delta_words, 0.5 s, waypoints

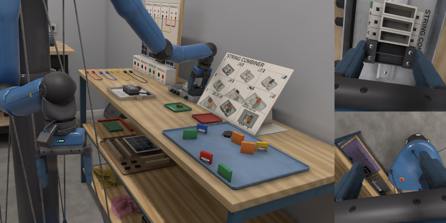R -211 418 674, 9 99 -8, -99 8 -11, 94. L 189 413 1681, -17 94 30, 86 0 52, 77. Base. Camera 472, 2 32 95, 100 -8 0

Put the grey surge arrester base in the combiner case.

R right 0 L down 12 tipnear 1 close 11 B500500500
